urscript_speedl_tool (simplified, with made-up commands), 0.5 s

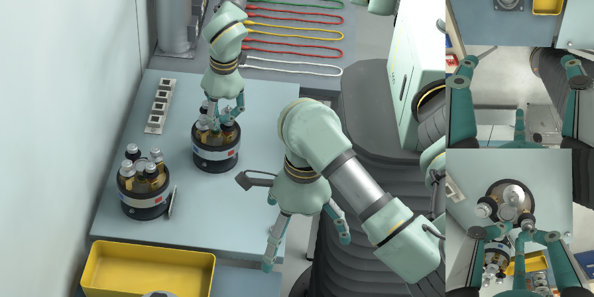R 14 1110 1228, -2 100 -1, 53 0 -85, 18, tips 0 -23 146, -1 6 137, -19 11 147. L 135 938 760, 0 100 0, -40 0 91, 142, tips 0 82 147, 71 -41 147, -71 -41 147. Base. Camera 1266, 1 70 71, 100 -2 0

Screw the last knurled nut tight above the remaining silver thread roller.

right: speedl(in_tool([0.001, 0.001, -0.001, 0.01, 0.00, -0.61]), a=5)
right: rq_move(151)
right: set_thumb([0.000, 0.000, 0.000])
right: set_index([0.043, 0.008, -0.002])
right: set_middle([0.000, 0.000, 0.000])
left: speedl(in_tool([0.000, -0.002, 0.000, 0.00, 0.00, 0.00]), a=5)
left: rq_move(0)
left: set_thumb([0.000, 0.000, 0.000])
left: set_index([0.000, 0.000, 0.000])
left: set_middle([0.000, 0.000, 0.000])
set_base([0.001, 0.000, 0.002])
